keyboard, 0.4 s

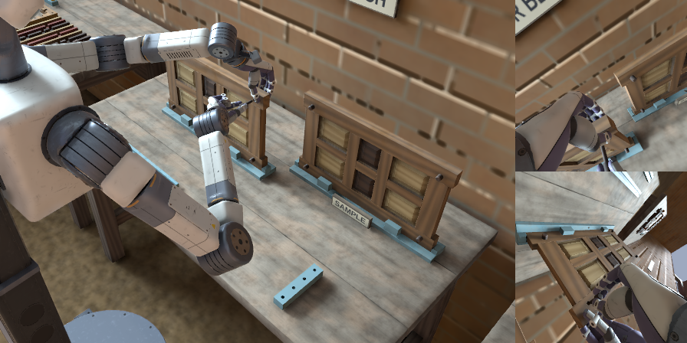R -42 831 1217, 69 10 72, -68 43 59, 5, tips 16 36 124, 24 55 126, 6 57 126, -10 42 56, -22 42 51. L 19 814 1250, 10 99 -10, -72 0 -69, 21, tips 15 -28 125, 21 -64 126, 4 -64 126, -13 -64 121, -27 -63 109. Base. Camera 1098, 0 66 75, 100 -1 0

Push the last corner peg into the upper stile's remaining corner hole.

R> d4 f1 w2 q1 x5 L> x15
